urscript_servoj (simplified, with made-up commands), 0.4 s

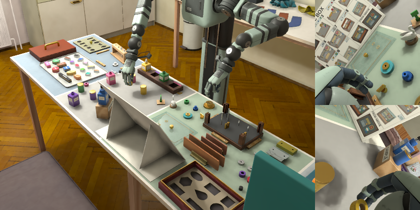R joints 102 -14 22 63 8 -2 -20, 620 45 53, 1 1 -100, 88 47 1, 17, tips 13 23 104, 21 52 106, 5 53 105, -8 34 50. L joints 138 98 37 109 49 14 -84, 432 451 109, -1 0 -100, -100 1 1, 51, tips 12 -8 104, 20 -70 105, 6 -71 106, -8 -34 56. Torso joints 744. Base. Camera 1495 1325 942, -53 -64 -56, -77 64 0
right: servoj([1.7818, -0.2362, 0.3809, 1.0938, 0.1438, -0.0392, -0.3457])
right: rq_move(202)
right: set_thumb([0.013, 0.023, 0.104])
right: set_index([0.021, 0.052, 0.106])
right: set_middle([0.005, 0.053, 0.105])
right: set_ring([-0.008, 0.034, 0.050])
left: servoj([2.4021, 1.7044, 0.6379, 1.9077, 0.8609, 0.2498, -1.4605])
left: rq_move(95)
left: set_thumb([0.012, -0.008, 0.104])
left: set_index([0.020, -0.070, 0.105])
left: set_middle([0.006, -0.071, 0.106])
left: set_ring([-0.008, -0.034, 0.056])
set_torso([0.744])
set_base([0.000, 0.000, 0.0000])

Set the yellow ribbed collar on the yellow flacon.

right: servoj([2.0578, -0.1064, 0.3588, 1.5120, -0.0545, 0.0095, -0.5376])
right: rq_move(248)
right: set_thumb([0.014, 0.039, 0.100])
right: set_index([0.019, 0.043, 0.103])
right: set_middle([0.005, 0.047, 0.102])
right: set_ring([-0.008, 0.035, 0.048])
left: servoj([2.4020, 1.7037, 0.6372, 1.9066, 0.8598, 0.2491, -1.4607])
left: rq_move(93)
left: set_thumb([0.012, -0.007, 0.104])
set_base([0.000, 0.000, 0.0001])
